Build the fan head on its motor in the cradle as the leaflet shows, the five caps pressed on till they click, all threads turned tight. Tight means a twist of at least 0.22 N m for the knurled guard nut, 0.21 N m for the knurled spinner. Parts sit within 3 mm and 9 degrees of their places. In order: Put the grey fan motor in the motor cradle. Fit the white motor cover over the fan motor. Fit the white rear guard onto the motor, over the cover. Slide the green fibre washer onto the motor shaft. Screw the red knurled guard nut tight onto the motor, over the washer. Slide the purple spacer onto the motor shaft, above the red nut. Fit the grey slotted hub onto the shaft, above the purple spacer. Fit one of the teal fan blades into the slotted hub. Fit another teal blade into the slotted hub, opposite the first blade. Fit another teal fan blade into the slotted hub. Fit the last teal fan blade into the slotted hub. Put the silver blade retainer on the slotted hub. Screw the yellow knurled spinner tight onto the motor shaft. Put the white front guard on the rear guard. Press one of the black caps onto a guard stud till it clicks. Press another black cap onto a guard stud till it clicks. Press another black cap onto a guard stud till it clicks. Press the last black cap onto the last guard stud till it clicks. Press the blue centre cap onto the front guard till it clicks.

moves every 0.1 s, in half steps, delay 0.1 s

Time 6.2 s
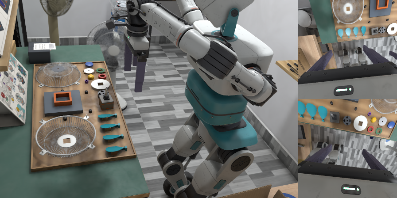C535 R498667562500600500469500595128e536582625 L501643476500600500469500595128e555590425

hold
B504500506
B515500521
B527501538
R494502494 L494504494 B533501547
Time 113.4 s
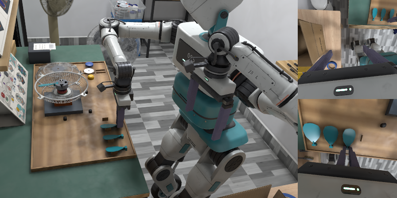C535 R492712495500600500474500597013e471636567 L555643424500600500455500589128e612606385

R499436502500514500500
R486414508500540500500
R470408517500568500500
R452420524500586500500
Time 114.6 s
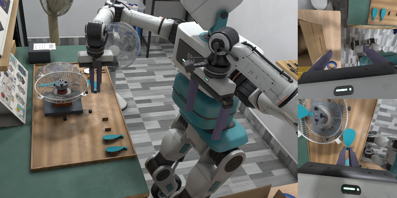C535 R461680511500600500599500512013e474621584 L555643424500600500455500589128e612607385

R436476533500594500500
R434476534501594503500
R430476536501594503500
R424472537500594500500
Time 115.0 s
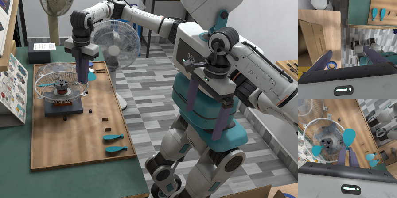C535 R444674519501600500577500436013e475618586 L555643424500600500455500589128e612607385

R422474541500592500500
R427494537502580501500
R440518531502564501500
R465536518502540501500
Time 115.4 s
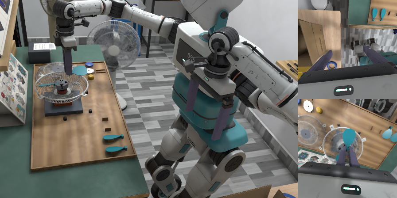C535 R431673526502600500536499407013e475618585 L555643424500600500455500589128e612607385

R487542506501518503500
R497530501501506503500
R501514498
hold
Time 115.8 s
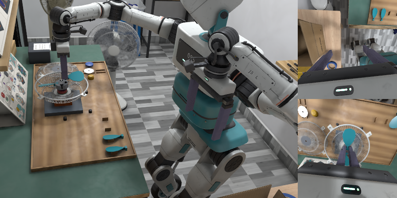C535 R429679526500600500527500404013e475621586 L555643424500600500455500589128e612607385

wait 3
R500500500
hold
hold
R500510500500502500500
R502518501
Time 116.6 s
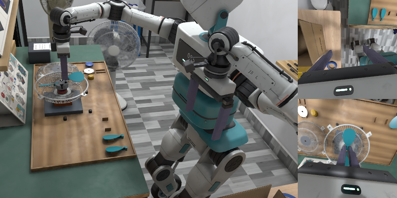C535 R430681526500600500527500404013e475621586 L555643424500600500455500589128e612607385

R502524501500502500500
R500524500e501502503
R500518500
hold
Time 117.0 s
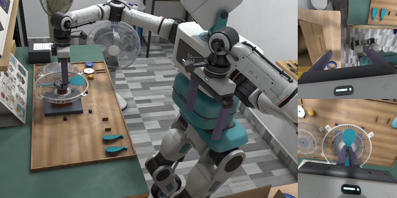C535 R430685526500600500526500403013e475622586 L555643424500600500455500589128e612607385

R500502500
hold
hold
hold
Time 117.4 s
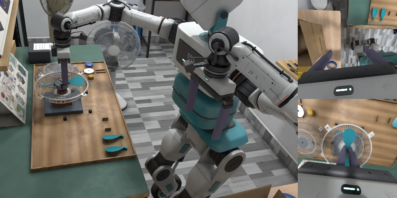C535 R430685527500600500526500403013e475622586 L555643424500600500455500589128e612607385

hold
hold
R500500500500500500510
R500500500500500500509
hold
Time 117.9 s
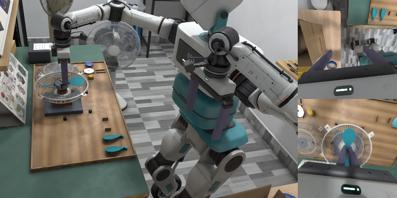C535 R430685526500600500526500403013e475622586 L555643424500600500455500589128e612607385

hold
hold
hold
R500498500
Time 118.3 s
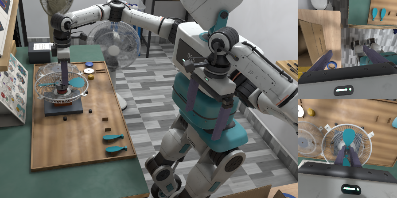C535 R430685526500600500526500403022e475622586 L555643424500600500455500589128e612607385

R500476500
R500448500500498500500
R506428494500482500500
R515424488500462500503
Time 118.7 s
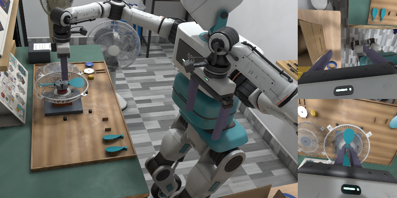C535 R430675526500600500531500405022e475618585 L555643424500600500455500589128e612607385

R534446477500448500500
R551478464500438500500
R562508454501428498500
R566530452501418498500
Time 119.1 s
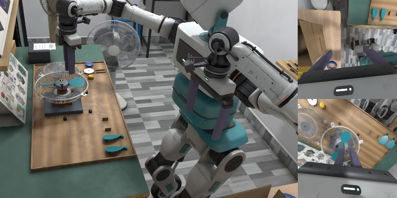C535 R440669519500600500570500429025e475616584 L555643424500600500455500589128e612607385

R565538454500412500500
R561538456500412500500e496510488
R558536457499412497500
R557534458499412497500
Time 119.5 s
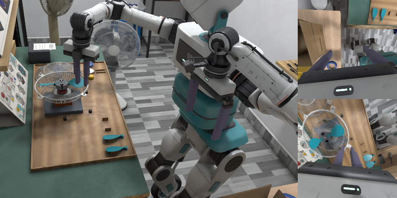C535 R454677509500600501599500488025e474619581 L555643424500600500455500589128e612607385

R556534460498412499500
R556534460500412500500
R556536460501412498500
R556534460501412498500
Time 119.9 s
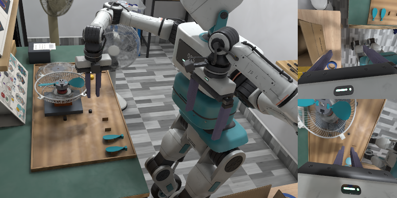C535 R466685500500600501585500552025e472623575 L555643424500600500455500589128e612607385

R557536458498412499500
R561536456498412499500e496512457
R565538454500412500500
R566542452500412500500
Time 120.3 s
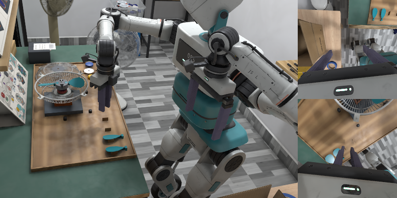C535 R479693491499600500534500594025e471626565 L555643424500600500455500589128e612606385

R570544450501418498500
R570542450498426499500
R557534458498444499500
R540524471500466500500
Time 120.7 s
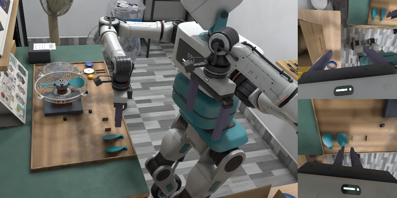C535 R494702481500600500481500598025e472631553 L555643424500600500455500589128e612606385

R521512485500484500500
R509506494
R504502498498498499500
hold
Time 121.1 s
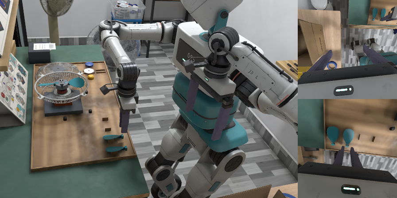C535 R497703479500600500473500596025e473632550 L555643424500600500455500589128e612606385

hold
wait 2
R500520500500502500500
R500540500
R500542500500502500500
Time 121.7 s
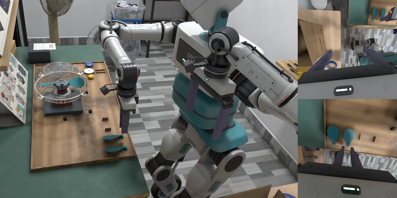C535 R497706479500600500473500596025e473634550 L555643424500600500455500589128e612606385

R500530500
R500516500
R500508500
hold
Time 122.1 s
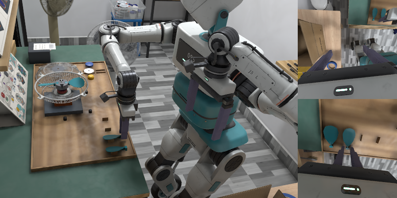C535 R497712478500600500474500597025e473637550 L555643424500600500455500589128e612606385

hold
R500500500500500500475
hold
hold
hold
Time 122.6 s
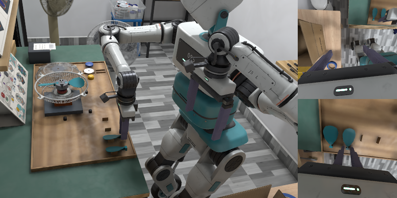C535 R497712478500600500474500597013e473637550 L555643424500600500455500589128e612606385

hold
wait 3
R500472500
R499440502
R493416503500508500500
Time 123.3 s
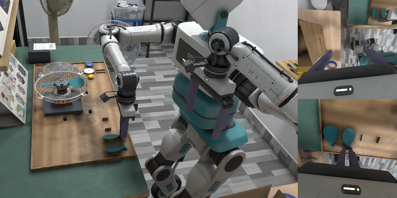C535 R497706479500600499474500597013e473634550 L555643424500600500455500589128e612606385

R487406509503518499500
R471410519503528499500
R452424534500532500500e498456541
R435444546500538500500
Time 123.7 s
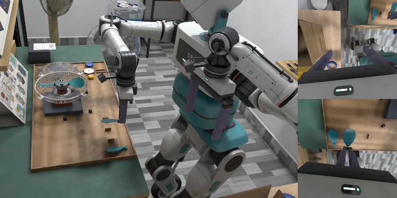C535 R492689482500600500489500599013e472624556 L555643424500600500455500589128e612607385

R425458554500544500500
R421466557500546500500
R419468557500548500500
R417470559502552501500
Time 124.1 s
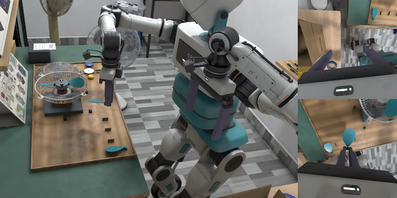C535 R474679495500600500527500596013e472621570 L555643424500600500455500589128e612607385

R417470559502552501500
R417470559502552501500
R417470559500552500500
R419470557500552500500
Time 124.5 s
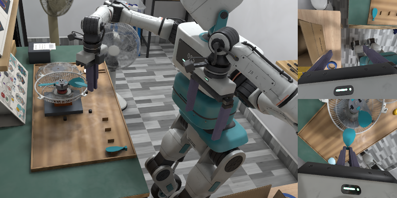C535 R458673506501600500558500581013e473619579 L555643424500600500455500589128e612607385

R419470557501552503500e508482524
R416470558501548503500
R419472557502544501500
R421484557502540501500
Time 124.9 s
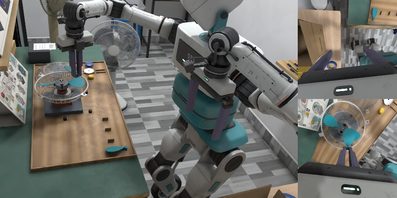C535 R440666519501600500584500554013e475616583 L555643424500600500455500589128e612607385

R427502551501536503500
R445536538501530503500
R463564524502524501500
R484566511502514501500
